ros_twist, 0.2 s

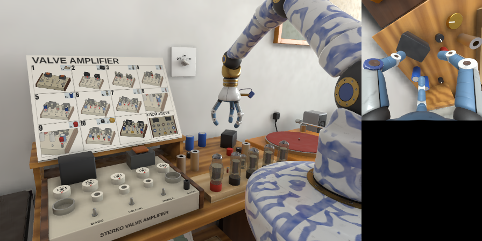R 613 -166 911, 0 1 -100, -56 83 1, 75, tips 0 -46 146, 40 22 146, -39 23 146. Base. Camera -84 456 1151, 84 -48 -25, -49 -87 1

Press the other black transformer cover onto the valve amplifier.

twist: {linear: {x: 0.067, y: -0.124, z: -0.053}, angular: {x: -0.02, y: 0.01, z: 0.04}}
gripper: {position: 0.076}
thumb: {thumb_x: 0.000, thumb_y: 0.000, thumb_z: 0.000}
index: {index_x: 0.000, index_y: 0.000, index_z: 0.000}
middle: {middle_x: 0.000, middle_y: 0.000, middle_z: 0.000}
cmd_vel: {linear: {x: 0.000, y: 0.000}, angular: {z: 0.00}}
